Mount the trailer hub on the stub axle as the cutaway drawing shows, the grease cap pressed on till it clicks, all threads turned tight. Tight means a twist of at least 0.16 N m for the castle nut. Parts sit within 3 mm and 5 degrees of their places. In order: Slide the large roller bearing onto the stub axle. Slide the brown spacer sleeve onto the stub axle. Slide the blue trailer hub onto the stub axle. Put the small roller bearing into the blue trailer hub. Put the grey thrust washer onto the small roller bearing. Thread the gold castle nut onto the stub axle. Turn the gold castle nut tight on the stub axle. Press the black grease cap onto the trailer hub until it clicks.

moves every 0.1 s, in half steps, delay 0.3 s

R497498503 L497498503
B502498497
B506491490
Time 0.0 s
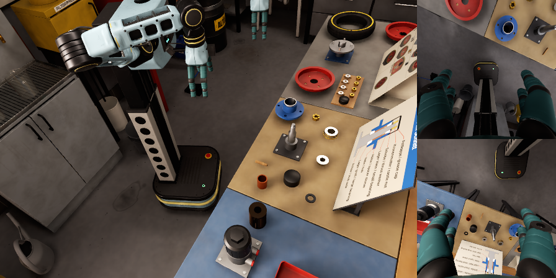C548 R475637435500600500512500599112t519434631i519566631m481566631r481434631e401589416 L529643516500600500488500401112t519566631i519434631m481434631r481566631e496600584

B511483481
B517474472
L501502488 B522466463
B527458455
B530452448
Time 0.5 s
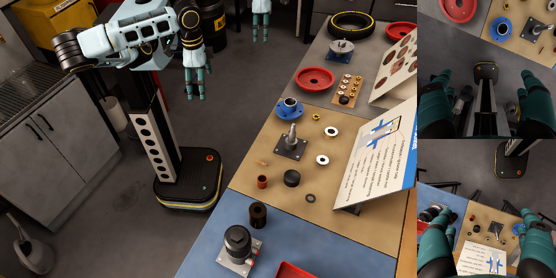C548 R474637429500600500516500599112t519434631i519566631m481566631r481434631e400589412 L531643508500600500484500401112t519566631i519434631m481434631r481566631e499600578

B532448443
B534444439
B535442437
B535441437
B535443438
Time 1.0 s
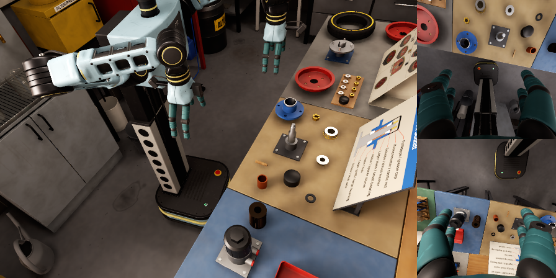C548 R465637390500600500534500594112t519434631i519566631m481566631r481434631e390589390 L536643457500600500466500406112t519566631i519434631m481434631r481566631e516600536

B534445440
B532449444
B529454450
B525460457
B520468465
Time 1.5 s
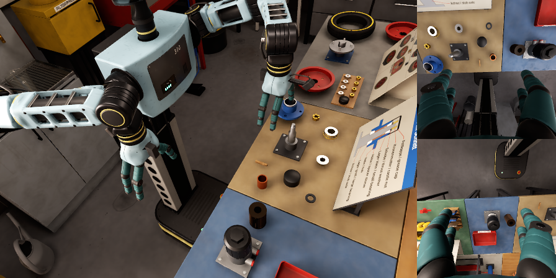C548 R443637347500600501555499584112t519434631i519566631m481566631r481434631e370589365 L527643396500600501445500416112t519566631i519434631m481434631r481566631e527600478

B516476473
B510485483
B505493492
hold
hold
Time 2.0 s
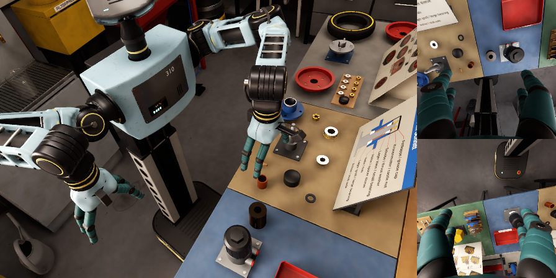C548 R426637324500600501566499575112t519434631i519566631m481566631r481434631e354589351 L516643361500600501434501425112t519566631i519434631m481434631r481566631e527600439

hold
hold
R497502495
hold
hold
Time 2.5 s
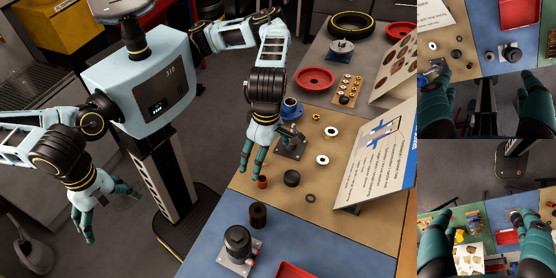C548 R425637324500600500566500575112t519434631i519566631m481566631r481434631e353589350 L515643361500600500434500425112t519566631i519434631m481434631r481566631e526600435

hold
hold
hold
hold
L512512519t500495500i500505500m500505500r500495500
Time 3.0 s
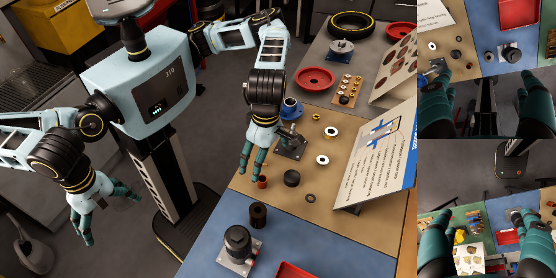C548 R425637324500600500566500575112t519434631i519566631m481566631r481434631e353589349 L515643360500600500434500425112t519566631i519434631m481434631r481566631e526600435

L530524539t500488500i500512500m500512500r500488500
L552540564t500488500i500512500m500512500r500488500
L568552582t500489500i500511500m500511500r500489500
L577562590t500490500i500511500m500511500r500489500
L580566595t500497501i500505501m500505501r500495501
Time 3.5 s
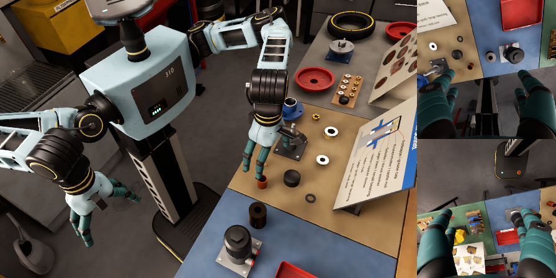C548 R425637323500600501566499575112t519434631i519566631m481566631r481434631e353589349 L518645363500600500434500425101t519558631i519441631m481441631r481559631e528601438

L578564593t500488500i500518500m500518500r500482500
L578564594t500498500i500503500m500503500r500497500
L578564594t500488499i500517499m500517499r500483499
L580566595t500503499i500496499m500496499r500504499e520530588
L580566595i500495499m500495499
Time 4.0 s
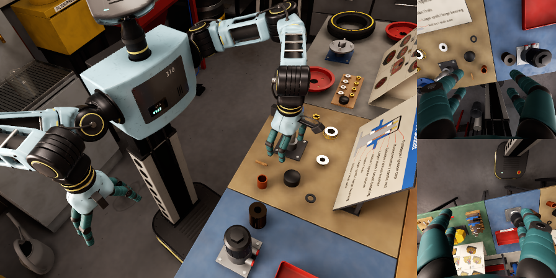C548 R425637324500600501566499575112t519434631i519566631m481566631r481434631e353589349 L534658381500600500434500425071t519544632i519457632m481457632r481543632e539607456

L580566595
L580566595
L580566595r500502500
L578564593
L578564594
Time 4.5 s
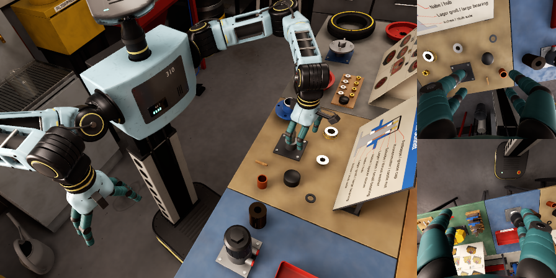C548 R425637324500600500566499575112t519434631i519566631m481566631r481434631e353589349 L551672400500600500434500425074t519545631i519456631m481456631r481544631e544614475

L578566594
L580564595
L578566593e488518545
L578566593
L578568593
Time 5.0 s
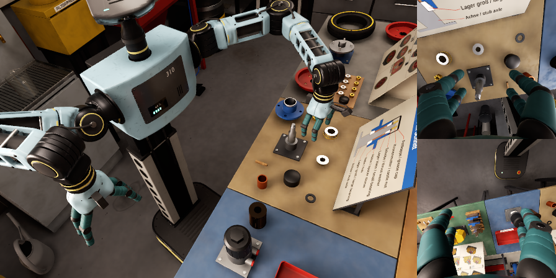C548 R425637324500600500566499575112t519434631i519566631m481566631r481434631e353589349 L568686419499600500434500425075t519546631i519455631m481455631r481545631e543621490

L577570590
L573576587
L568584582
L560594572
L551600560
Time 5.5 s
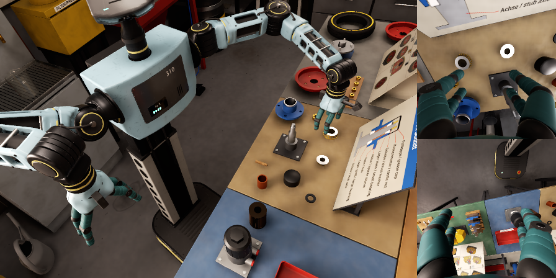C548 R425637324500600500566500575112t519434631i519566631m481566631r481434631e353589349 L584700438499600500434499425075t519546631i519455631m481455631r481545631e541625498

L534594540
L519578525
L508548512
hold
L498506500
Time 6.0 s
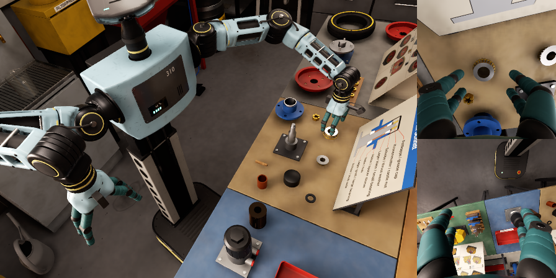C548 R425637324500600500566500575112t519434631i519566631m481566631r481434631e353589349 L595720451499600500434499425075t519546631i519455631m481455631r481545631e541632495

hold
hold
hold
hold
hold
L496496499
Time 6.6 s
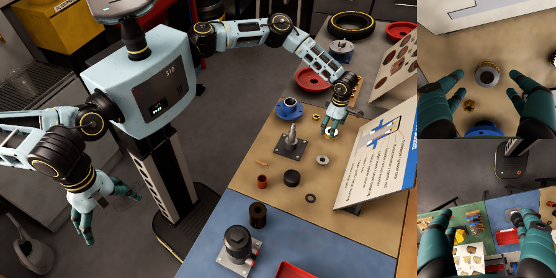C548 R425637324500600500566500575112t519434631i519566631m481566631r481434631e353589349 L596724452500600500434500425075t519546631i519455631m481455631r481545631e542635493

hold
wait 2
L498520502t500493500i500506500m500506500r500494500
L497538503t500487500i500512500m500512500r500488500
L497544503t500487500i500512500m500512500r500488500
L498536502t500488500i500512500m500512500r500488500
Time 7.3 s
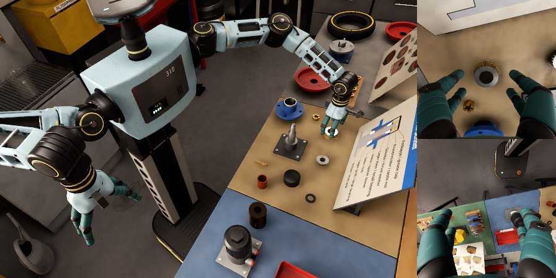C548 R425637324500600500566500575112t519434631i519566631m481566631r481434631e353589349 L596724452500600500434500425075t519546631i519455631m481455631r481545631e542635493

L498522502t500488500i500512500m500512500r500488500
Lt500490500i500512500m500512500r500488500
Lt500496499i500507499m500507499r500493499
Lt500492497i500514496m500515496r500486496
Lt500485495i500524492m500524492r500477492
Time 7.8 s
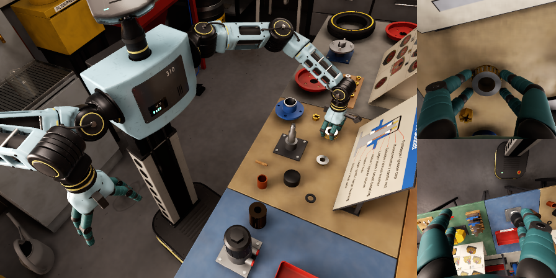C548 R425637324500600500566500575112t519434631i519566631m481566631r481434631e353589349 L596731452500600500434500425043t519529631i519469631m481469631r481530631e542638491

Lt500484495i500525491m500525491r500476491
L496488501t500490498i500517495m500517495r500484495
L492466500t500489497i500520494m500519494r500481494
L480436496498500500500t499491498i500517495m500517495r500484495e496464536
L463410490i500515496m500515496r500485496e491448551
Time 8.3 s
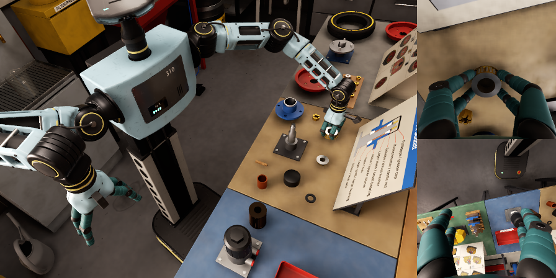C548 R425637324500600500566500575112t519434631i519566631m481566631r481434631e353589349 L596732452500600500434500425035t519525630i519473631m481474631r481526631e542638490

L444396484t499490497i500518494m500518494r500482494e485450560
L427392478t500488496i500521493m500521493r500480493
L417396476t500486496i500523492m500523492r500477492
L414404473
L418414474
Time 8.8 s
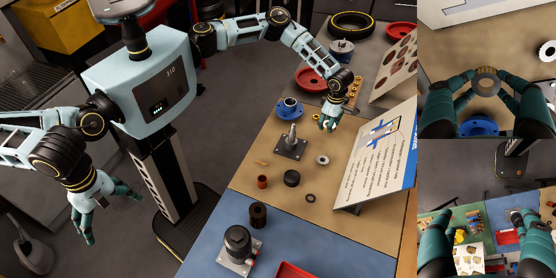C548 R425637324500600500566500575112t519434631i519566631m481566631r481434631e353589349 L590717450501600499434500425036t519525630i519473631m481474631r481526631e540631499

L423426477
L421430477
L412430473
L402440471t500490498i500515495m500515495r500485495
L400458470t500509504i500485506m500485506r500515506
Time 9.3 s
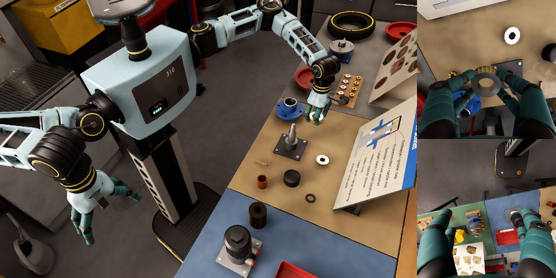C548 R425637324500600500566500575112t519434631i519566631m481566631r481434631e353589349 L573699445501600499434500425027t519521629i519478630m481478630r481521630e536626509

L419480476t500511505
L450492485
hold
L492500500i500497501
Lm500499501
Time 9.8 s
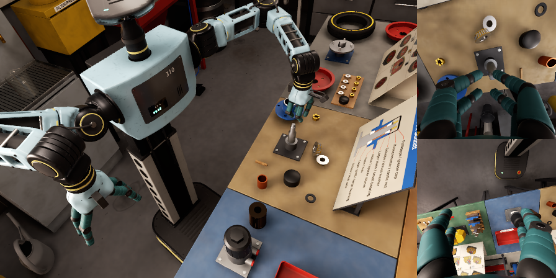C548 R425637324500600500566500575112t519434631i519566631m481566631r481434631e353589349 L555690439501600499434500425020t519519630i519483629m481482629r481517630e534625513

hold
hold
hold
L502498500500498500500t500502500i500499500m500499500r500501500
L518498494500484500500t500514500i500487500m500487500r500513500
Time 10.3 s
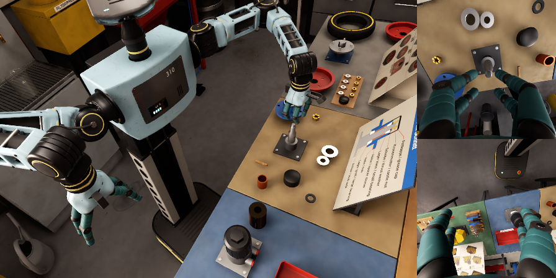C548 R425637324500600500566500575112t519434631i519566631m481566631r481434631e353589349 L554690439500600499434500425028t519521631i519478631m481478631r481522631e534625512

L535498487500464500500t500524500i500477500m500477500r500524500
L553500481500434500500
L564500477500408500500i500486500
L571498474500390498500r500506500
L573498473500382498500
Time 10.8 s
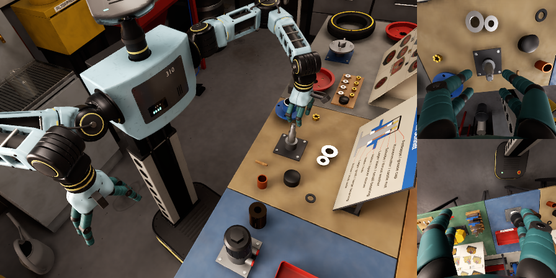C548 R425637324500600500566500575112t519434631i519566631m481566631r481434631e353589349 L557690437500600500443500418058t519538632i519464631m481464632r481536631e535625511

L573498475500380498500e522492447
L573498475500378498500
L573498473500380498500
L573498475500384498500
L565498475498402498500
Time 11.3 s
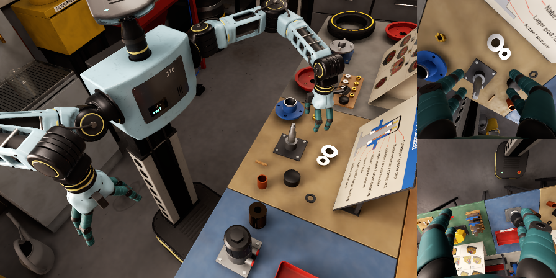C548 R425637324500600500566500575112t519434631i519566631m481566631r481434631e353589349 L572690432499600500519500402075t519546631i519455631m481455631r481545631e539625502

L555498481498426498500
L535498487498456498500
L517498496500478498500
hold
hold
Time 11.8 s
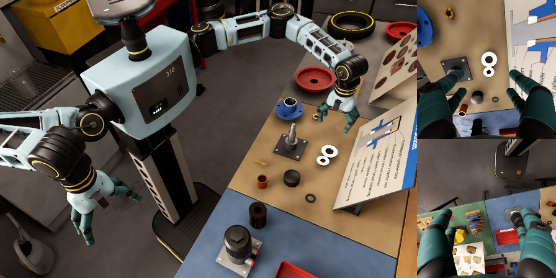C548 R425637324500600500566500575112t519434631i519566631m481566631r481434631e353589349 L586690427499600500578501438075t519546631i519455631m481455631r481546631e543624490

hold
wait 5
R498502502 L497502503
R498512502e502512498 L498512502e500510500
R498526502e502528498 L498526502e500524500
R498544502e502544498 L498542502e500542498
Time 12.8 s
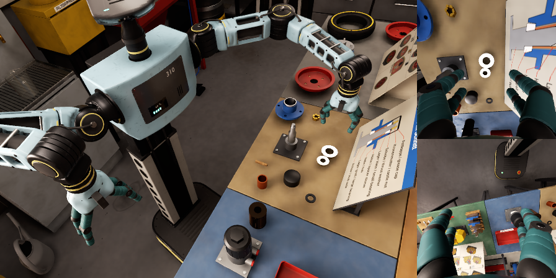C548 R425637324500600500566500575112t519434631i519566631m481566631r481434631e353589349 L588690426500600500582500443075t519546631i519455631m481455631r481546631e544624488

R498558502e500552498 L500556502e500554498
R498564502e500554498 L500564502e500556498
R498560502e500554498 L500560502e500556498
R498556502e502554498 L498556502e500554498
R497556503e502556498 L498554502e500556498
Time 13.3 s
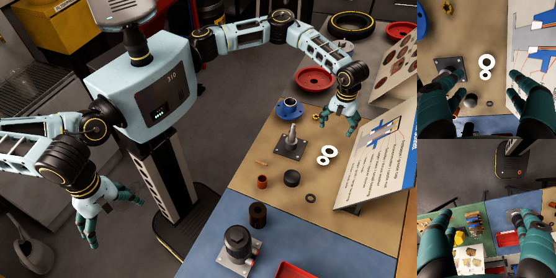C548 R425644324500600500566500575112t519434631i519566631m481566631r481434631e353595349 L588696427500600500582500443075t519546631i519455631m481455631r481546631e544630488

R497554503e502556498 L498554502e500556498
R498554502e502556498 L498554502e500556498
R498556502e502556498 L498556502e500558498
R498556502e502556498 L498554502e500556498
R498556502e502556498 L500556502e500558498
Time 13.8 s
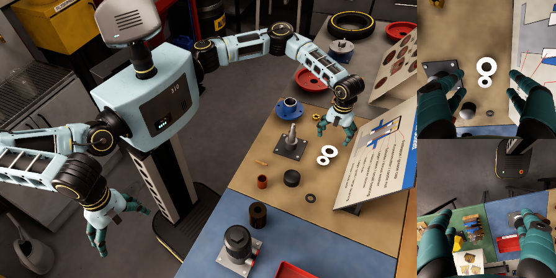C548 R425656324500600500566500575112t519434631i519566631m481566631r481434631e353607349 L588709427500600500582500443075t519546631i519455631m481455631r481546631e544642488

R498552502e502556498 L500552502e500556498
R498546502e502554498 L498546502e500554500
R498532502e504542501 L498532500e500542500
R498518502
hold
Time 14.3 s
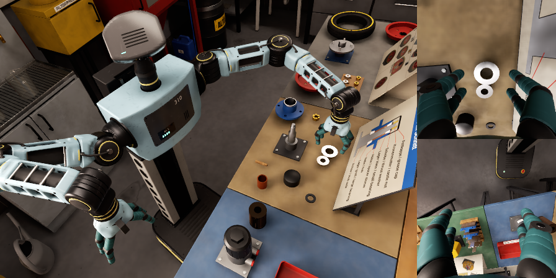C548 R425668324500600500566500575112t519434631i519566631m481566631r481434631e353619349 L588720427500600500582500443075t519546631i519455631m481455631r481546631e544653488

hold
hold
L498520502t500492500i500508500m500508500r500492500
L498538502498500500500t500488500i500512500m500512500r500488500
L498544502t500488500i500512500m500512500r500488500
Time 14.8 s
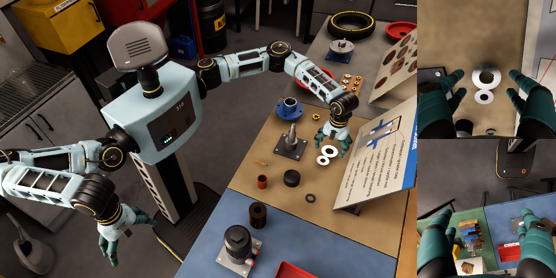C548 R425672324500600500566500575112t519434631i519566631m481566631r481434631e353624350 L588724426500600500582500443075t519546631i519455631m481455631r481546631e544659488

L498536502t500488500i500512500m500512500r500488500
Lt500488500i500512500m500512500r500488500
Lt500492500i500508500m500508500r500492500
L498502502t500497498i500506498m500507498r500493498
Lt500491497i500516495m500517495r500484495
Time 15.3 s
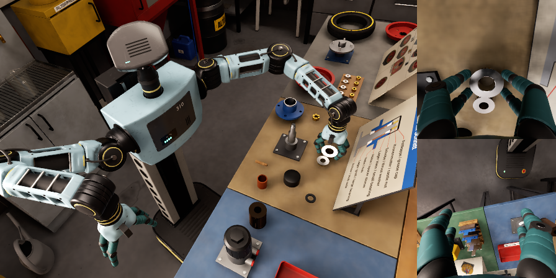C548 R425672324500600500566500575112t519434631i519566631m481566631r481434631e353624350 L588731426500600500582500443046t519531631i519468631m481469631r481532631e544661488

Lt500487496i500522493m500522493r500478493
Lt500485496i500522493m500524493r500476493
Lt499485496i500523493m500524492r500476492
hold
L500494502500498498500m500524492r500476492
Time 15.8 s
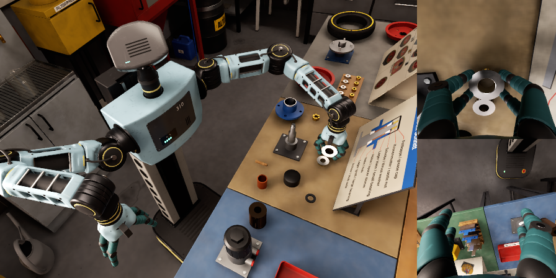C548 R425672324500600500566500575112t519434631i519566631m481566631r481434631e353624350 L588732426500600499582500443038t519527630i519473630m481472631r481528631e544661488

L501488504
L505476507500490500500
L506464510500478500500
L508452512500458500500
L509446514500438500500
L509448514496418501500
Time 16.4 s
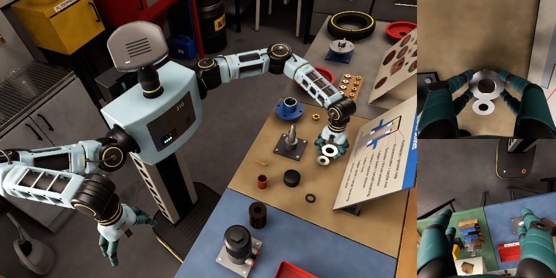C548 R425672324500600500566500575112t519434631i519566631m481566631r481434631e353624350 L588730427500600500583499444037t519527630i519473630m481472631r481528631e544661488

L511456517493400503500
L513468517486386507500
L512480519477380511500
L512492519468376518500
L510496521460376524500e480508557
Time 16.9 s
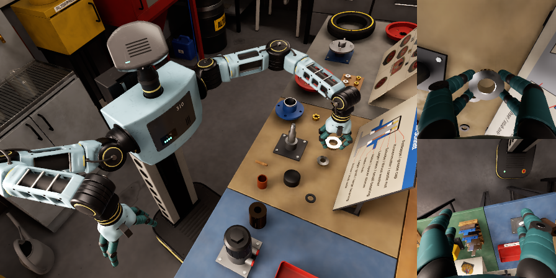C548 R425672324500600500566500575112t519434631i519566631m481566631r481434631e353624350 L590721429500600498599499487037t519527630i519473630m481472631r481528631e543658491

L510498521452376535500e477508560
L508498518446380544500
L507500516441384555500
L505500515439388565500
L505500513439394575500
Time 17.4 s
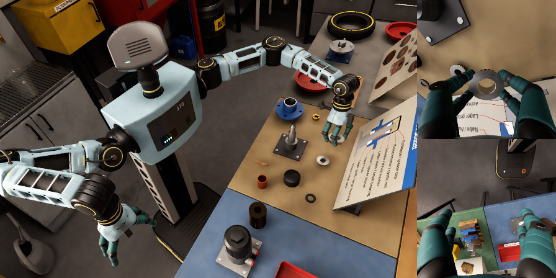C548 R425672324500600500566500575112t519434631i519566631m481566631r481434631e353624350 L593719432498597474573519566037t519527630i519474630m481472631r481528631e540659501

L504500511439402585500
L502502509439410593500
L501506506441418602500
L501512506448426608500
L501516506454436611500
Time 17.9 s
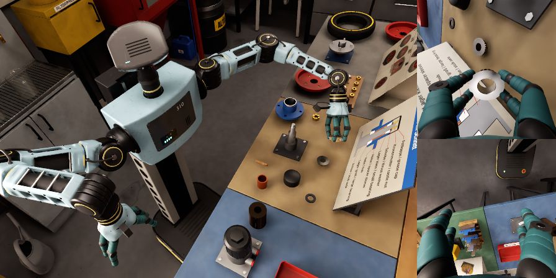C548 R425672324500600500566500575112t519434631i519566631m481566631r481434631e353624350 L594719434494574433488566574037t519527630i519474630m481472631r481528631e534663512

L499520504460448608500
L499522504466458599500
L498522502476470583500
L498522502484480564500
L498520500491488543500
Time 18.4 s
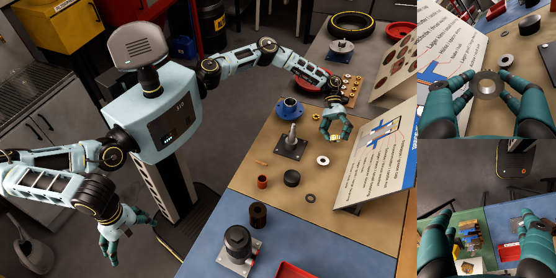C548 R425672324500600500566500575112t519434631i519566631m481566631r481434631e353624350 L594721434492539408414543526036t519526630i519474630m481472631r481528631e534668512

L496520499495492525500
L498518500
L498516500
L498512500
L498508502
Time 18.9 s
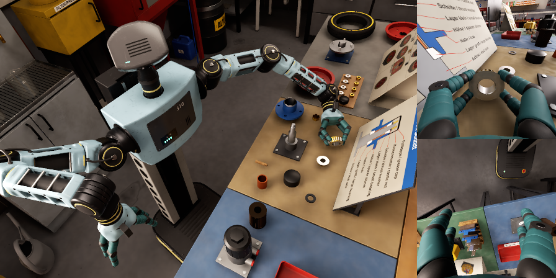C548 R425672324500600500566500575112t519434631i519566631m481566631r481434631e353624350 L594726434493524403400502508036t519526630i519474630m481472631r481528631e535673508

L498504502
hold
hold
L496500499t500490498i500516496m500519495r500481495
Lt500497500i500506499m500507499r500493499
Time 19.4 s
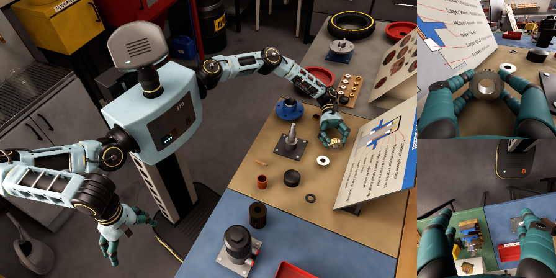C548 R425672324500600500566500575112t519434631i519566631m481566631r481434631e353624350 L595728434493523403400501507036t519526630i519474630m481472631r481528631e536675506

Lt500501500i500499500m500499500r500501500
Lt500503500i500497500m500497500r500503500
L498500502t500505500i500495500m500495500r500505500
L499500504t499515500i500485500m500486500r500514500
L500498510t499515500i500484500m500488500r500512500
L499494516t499509500i500489500m500492500r500508500
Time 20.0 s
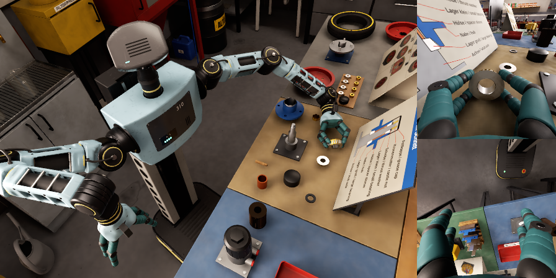C548 R425672324500600500566500575112t519434631i519566631m481566631r481434631e353624349 L594729434493524403400501507040t519528630i519472631m481470631r481530631e536675506

L499486524t500502500i500497500
L500478531502502498500
L500470531508504490500
L500462527517506479500
L500456520528512463500
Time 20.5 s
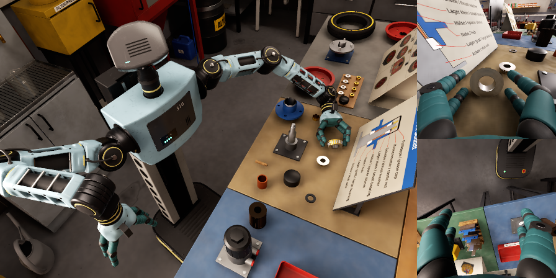C548 R425672324500600500566500575112t519434631i519566631m481566631r481434631e353624350 L595728436493524403400501507069t518542631i519457631m481458631r481542631e535674507

L499450514540520449500
L497448505551532435500
L498448500561542427500
L500452492570554423500
L501460486574564422500e514472483
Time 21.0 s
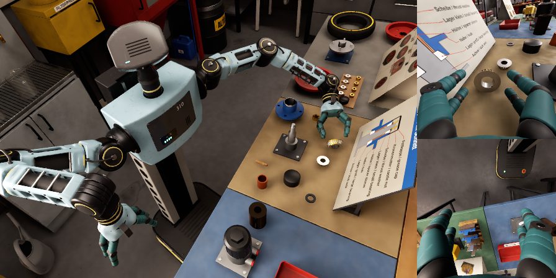C548 R425672324500600500566500575112t519434631i519566631m481566631r481434631e353624349 L595721441493538408402517515068t519542631i519458631m481458631r481542631e532668514

Re500496498 L500472480577574429500e530472455
L500482473579582437500
L499490467578584449500
L498496463574582461500
L497500465565572473500
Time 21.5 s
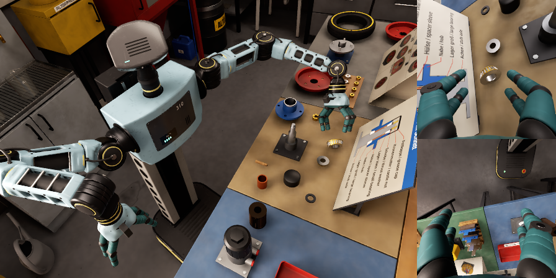C548 R425672324500600500566500575112t519434631i519566631m481566631r481434631e353624349 L594714440494579439436544563068t519542631i519458631m481458631r481542631e533661514

L495502468555562483500
L495502476541546490500
L494504482530532494500
L496502491517518497500
hold
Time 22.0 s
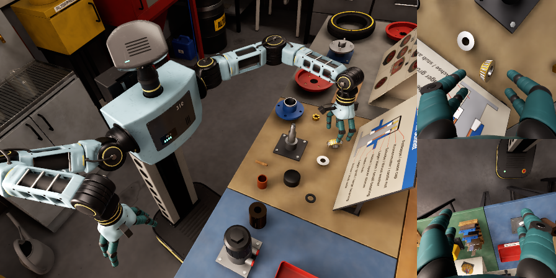C548 R425672324500600500566500575112t519434631i519566631m481566631r481434631e353624349 L595713434499599486492514599068t519542631i519458631m481458631r481542631e541657497

hold
hold
L498510500500502500500t500493500i500506500m500506500r500494500e502494492
L498520500502504500500t500487500i500512500m500512500r500488500e502498490
L500526500502506500500t500487500i500512500m500512500r500488500
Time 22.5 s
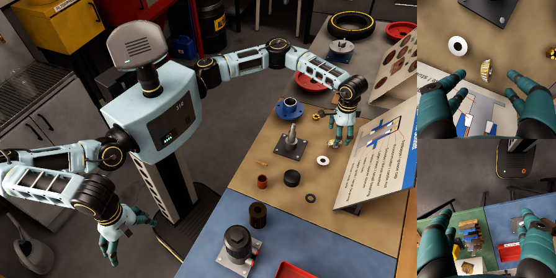C548 R425672324500600500566500575112t519434631i519566631m481566631r481434631e353624349 L594714432500600499507501600068t519542631i519458631m481458631r481542631e543656490

L500528502500506500500t500488500i500512500m500512500r500488500
L500530502500506500500t500488500i500512500m500512500r500488500
L500530502500506500500t500488500i500512500m500512500r500488500
L500528502500508500500t500488500i500512500m500512500r500488500
L500528500t500495500i500512500m500512500r500488500
